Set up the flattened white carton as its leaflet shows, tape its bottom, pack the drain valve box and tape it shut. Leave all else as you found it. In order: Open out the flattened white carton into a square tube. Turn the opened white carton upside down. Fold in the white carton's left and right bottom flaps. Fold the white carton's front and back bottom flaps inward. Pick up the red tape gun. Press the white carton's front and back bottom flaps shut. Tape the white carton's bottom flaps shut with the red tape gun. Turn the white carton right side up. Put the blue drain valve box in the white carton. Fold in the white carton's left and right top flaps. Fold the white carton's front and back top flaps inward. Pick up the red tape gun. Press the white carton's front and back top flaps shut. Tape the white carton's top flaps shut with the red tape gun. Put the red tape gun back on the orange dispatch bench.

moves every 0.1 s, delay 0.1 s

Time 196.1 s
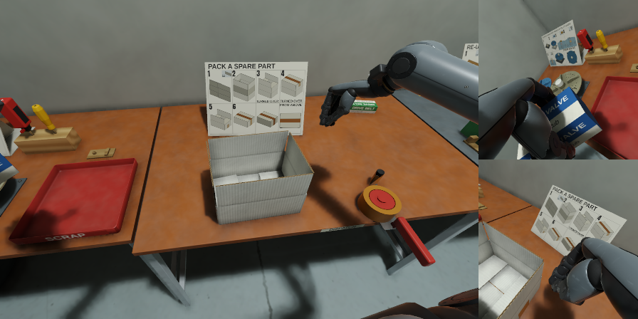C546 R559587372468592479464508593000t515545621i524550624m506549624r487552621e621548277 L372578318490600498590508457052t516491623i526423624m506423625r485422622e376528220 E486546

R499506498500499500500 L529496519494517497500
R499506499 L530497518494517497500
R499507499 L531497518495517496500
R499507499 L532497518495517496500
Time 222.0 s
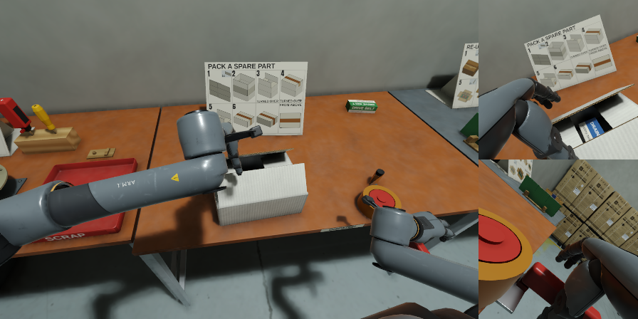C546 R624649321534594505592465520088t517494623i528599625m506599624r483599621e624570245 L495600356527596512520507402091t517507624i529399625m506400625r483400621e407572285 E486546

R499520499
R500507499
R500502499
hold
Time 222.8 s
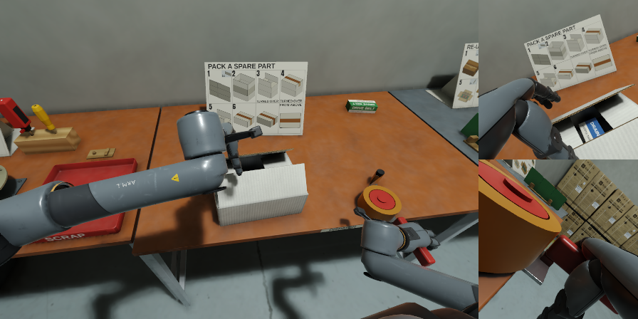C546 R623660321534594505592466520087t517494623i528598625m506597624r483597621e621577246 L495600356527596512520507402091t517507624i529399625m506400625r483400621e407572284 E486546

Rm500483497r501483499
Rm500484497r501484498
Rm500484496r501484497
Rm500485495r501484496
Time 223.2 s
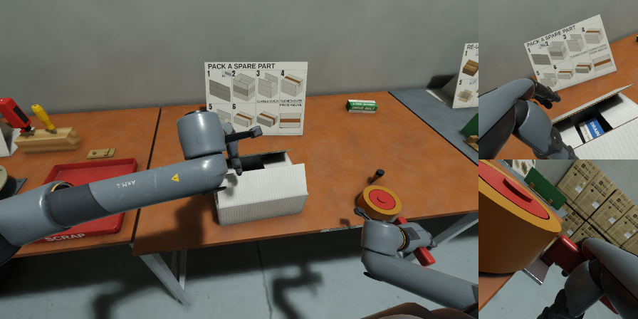C546 R623660321534594505592466520073t517494623i528591626m506576623r485575621e622577246 L495600356527596512520507402091t517507624i529399625m506400625r483400621e407572284 E486546

Rm500485494r501485495
Rm500486493r501485494
Rm500487492r501486493
Rm500487491r501487492
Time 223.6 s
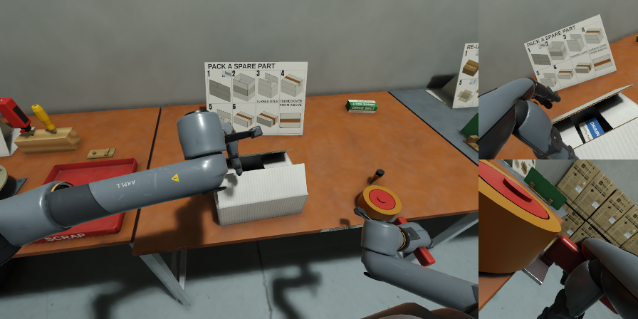C546 R623660321534594505592466520064t517494623i528591626m506557616r487555615e622577246 L495600356527596512520507402091t517507624i529399625m506400625r483400621e407572284 E486546

Rm500488490r501488491
Rt501509500m500489490r501488490
Rt503522501m500490489r501489489
Rt505537501m500491489r501490489
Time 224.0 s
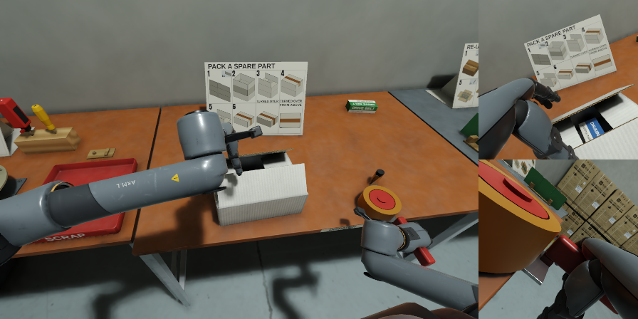C546 R623660321534594505592466520054t517496624i528591626m506542604r488539604e622577246 L495600356527596512520507402091t517507624i529399625m506400625r483400621e407572284 E486546

Rt505536497m500492488r501491488
Rt506538490m500493488r500492488
Rt506538482i500499500m500495489r500493488
Rt505534479m500498491r500494487
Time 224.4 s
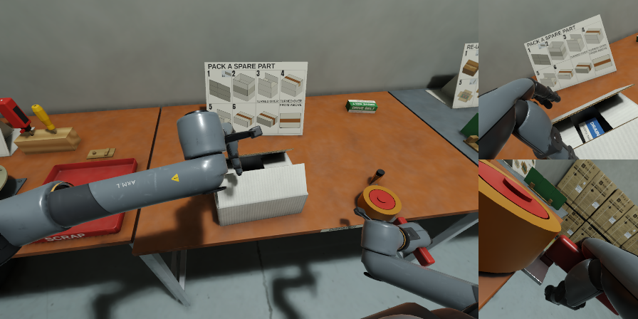C546 R623660321534594505592466520007t523538622i528591626m506531589r489527590e622577246 L495600356527596512520507402091t517507624i529399625m506400625r483400621e407572284 E486546

Rt505529475m500500494r500495487
Rt504523472m500501495r500497488
Rt504520469i500499500m500502495r500499491
Rt503517471i500498500m500502495r500501495
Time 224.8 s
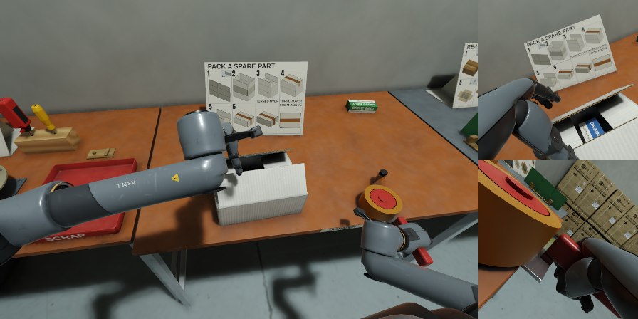C546 R623660321534594505592466520000t529571599i528591626m506529580r489521576e621577246 L495600356527596512520507402091t517507624i529399625m506400625r483400621e407572284 E486546

Rt503514474m500502496
Rt503515478m500502495
Rt503516483
hold
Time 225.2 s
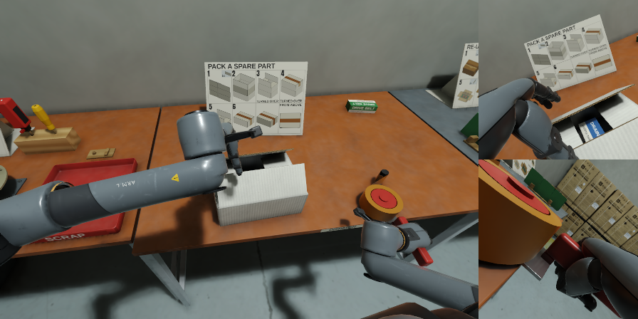C546 R623660321534594505592465520000t530574589i527589626m506531576r489523573e621578246 L495600356527596512520507402091t517507624i529399625m506400625r483400621e407572284 E486546

R500498500t502513494
Rt502515489
Rt502517484
R500499500t503519478
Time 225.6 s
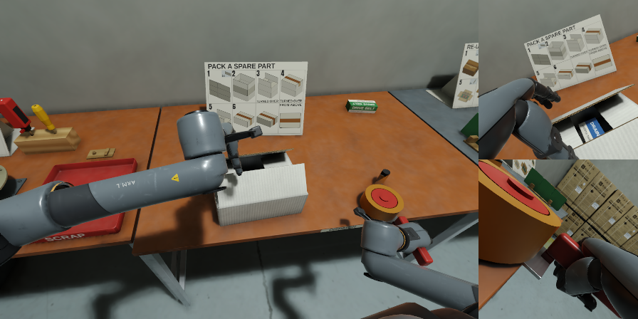C546 R623660321534594505592466520000t530572597i527589626m506532577r489523573e621577246 L495600356527596512520507402091t517507624i529399625m506400625r483400621e407572284 E486546

hold
hold
Ri499488500
Ri499486500
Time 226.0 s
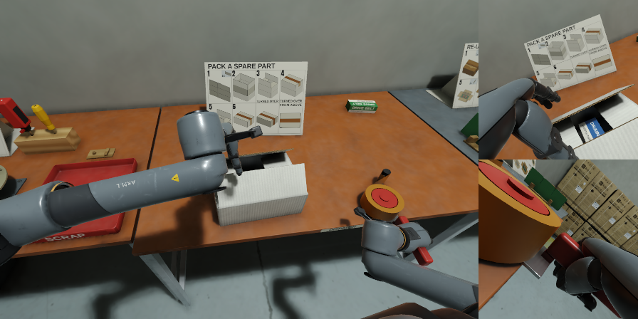C546 R623660321534594505592466520000t530573597i527589626m506532577r489523573e621577246 L495600356527596512520507402091t517507624i529399625m506400625r483400621e407572284 E486546

Ri499489500
Ri500497500m500500494
Ri500498500
hold
Ri500498500
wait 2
R500477500
R500454501e510469496
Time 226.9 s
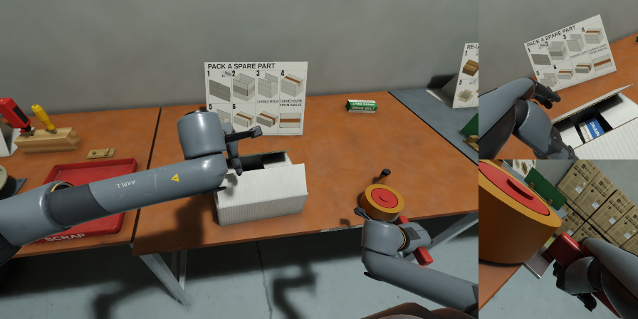C546 R624660321534594505592466520000t530573597i527582626m506532577r489523573e621577246 L495600356527596512520507402091t517507624i529399625m506400625r483400621e407572284 E486546

R501445509e509467500
R502445515e506473501
R503447521e504480502
R504453525501499501500e502487504
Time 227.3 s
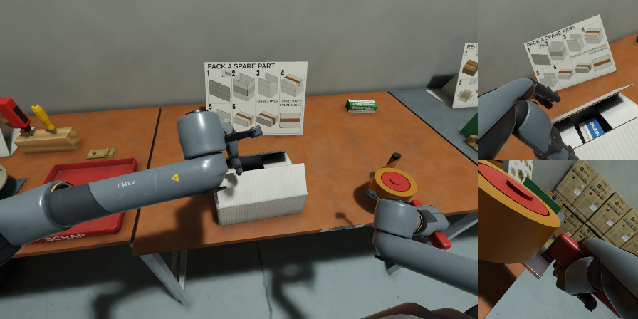C546 R624639324534594504592466521000t530573597i527582626m506532577r489523573e625565245 L495600356527596512520507402091t517507624i529399625m506400625r483400621e407572284 E486546

R503464531502494503500e501491505
R500474534503488504500e501492503
R498482535503484504500e501492502
R497488535504483504500e501494501
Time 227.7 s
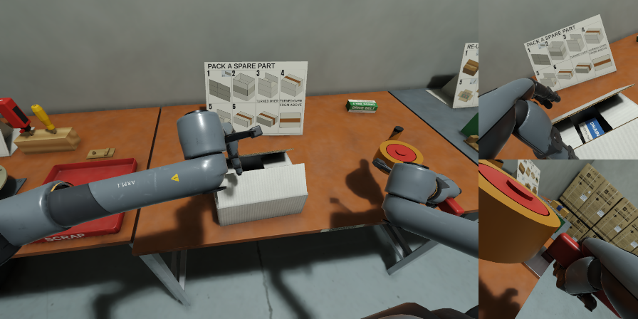C546 R625624337530595507590469529000t530573597i527582626m506532577r489523573e626559247 L495600355527596512520507402091t517507624i529399625m506400625r483400621e407572284 E486546

R496491535505482504500e500496504
R495492534505482503500
R495491533505481502500
R494491531505481501500
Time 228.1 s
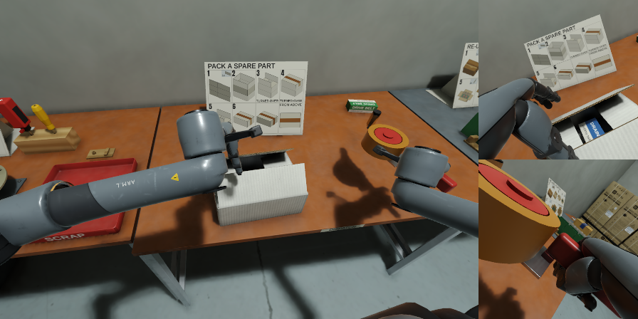C546 R623620353522596517581472551000t530573597i527582626m506532577r489523573e626557250 L495600355527596512520507402091t517507624i529399625m506400625r483400621e407571284 E486546

R494489529505482500500e500497503
R494487528506482500500e500497504
R494485527506482499500e500498502
R494485525506482498500e500500502
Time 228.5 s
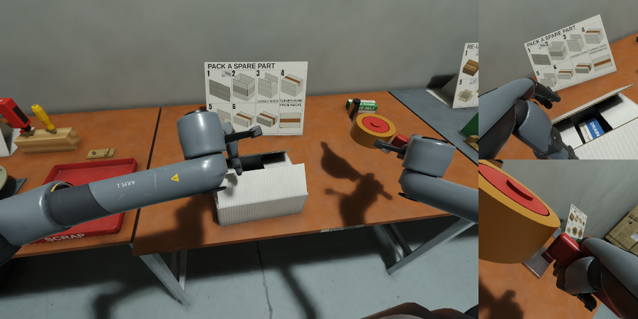C546 R621616366517595527564468570000t530573597i527582626m506532577r489523573e626555253 L495600355527596512520507402091t517507624i529399625m506400625r483400621e407572284 E486546

R493484524507483498500e500501503
R493484523507483497500
R493484521507483496500
R493484519507483496500
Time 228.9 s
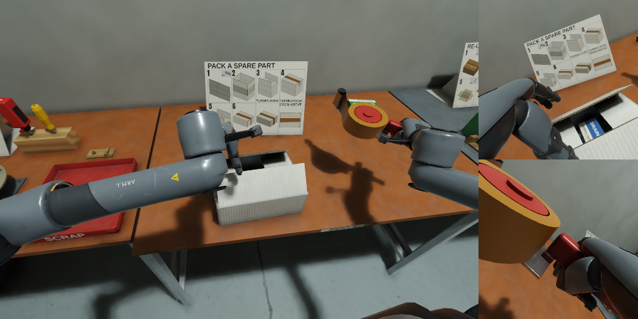C546 R618609378514591538542460581000t530573597i527582626m506532577r489523573e626553255 L495600355527596512520507402091t517507624i529399625m506400625r483400621e407571284 E486546

R493484518507484496500
R493484516508484495500
R493484515508485495500
R493485513508485494500
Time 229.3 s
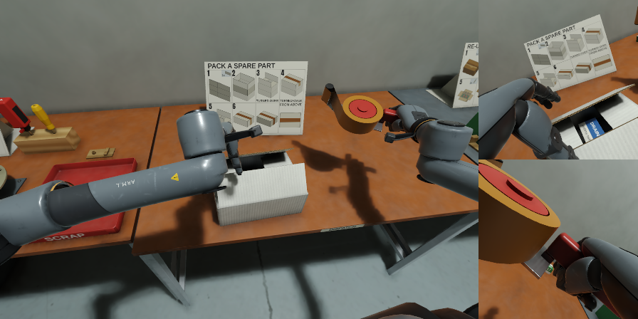C546 R615602387511586550517448584000t530573597i527582626m506532577r489523573e625557256 L495600355527596512520507402091t517507624i529399625m506400625r483400621e407571284 E486546

R492485512508485494500
R492486511508486494500
R493486510508486494500
R493487508508486493500
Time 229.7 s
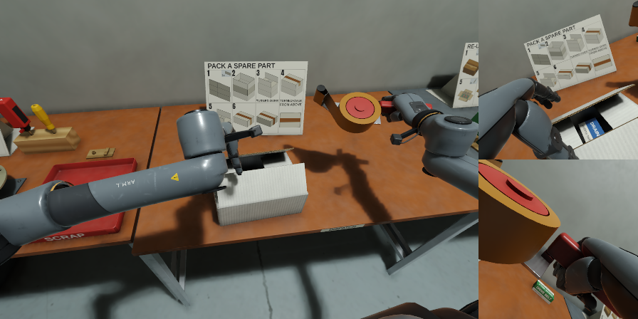C546 R612596393508578562492438578000t530573597i527582626m506532577r489523573e624565257 L495600355527596512520507402091t517507624i529399625m506400625r483400621e407571284 E486546

R492487507509487493500
R492487506509488493500
R493487505509488493500
R492487503509488493500
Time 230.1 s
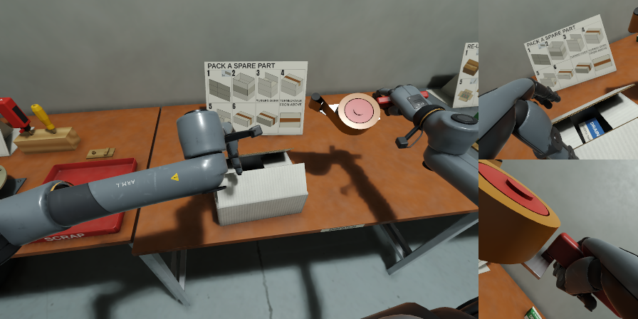C546 R608590397504567574468431565000t530573597i527582626m506532577r489523573e621577259 L495600355527596512520507402091t517507624i529399625m506400625r483400621e407571284 E486546

R492488502510488493500
R492489502510488493500
R492490501510489493500
R492489499511490493500e487516510
